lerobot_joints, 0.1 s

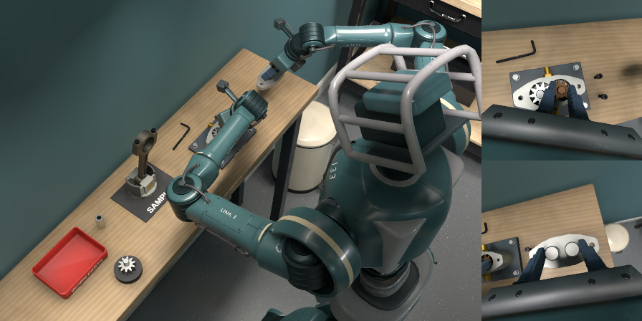R joints 80 61 -82 107 -115 67 43, 542 -281 112, 49 6 -87, 11 -99 0, 61. L joints 74 8 -85 89 -135 79 67, 525 -72 70, 51 -14 -85, -27 -96 0, 22. Torso joints 427. Base. Camera -155 707 1320, 37 -46 -81, -74 -67 4
{"right_j1.pos": 79.6, "right_j2.pos": 61.4, "right_j3.pos": -82.3, "right_j4.pos": 106.8, "right_j5.pos": -114.6, "right_j6.pos": 67.3, "right_j7.pos": 42.5, "right_grip.pos": 56, "left_j1.pos": 74.1, "left_j2.pos": 7.5, "left_j3.pos": -84.9, "left_j4.pos": 88.5, "left_j5.pos": -134.7, "left_j6.pos": 78.8, "left_j7.pos": 66.5, "left_grip.pos": 20, "t1.pos": 427.2, "forward.pos": 0.0, "left.pos": 0.0, "turn_left.pos": 0.0}

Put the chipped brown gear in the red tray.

{"right_j1.pos": 79.6, "right_j2.pos": 61.4, "right_j3.pos": -82.3, "right_j4.pos": 106.9, "right_j5.pos": -114.6, "right_j6.pos": 67.3, "right_j7.pos": 42.5, "right_grip.pos": 47, "left_j1.pos": 74.1, "left_j2.pos": 7.5, "left_j3.pos": -84.9, "left_j4.pos": 88.5, "left_j5.pos": -134.7, "left_j6.pos": 78.8, "left_j7.pos": 66.5, "left_grip.pos": 0, "t1.pos": 427.2, "forward.pos": 0.1, "left.pos": 0.0, "turn_left.pos": 0.0}
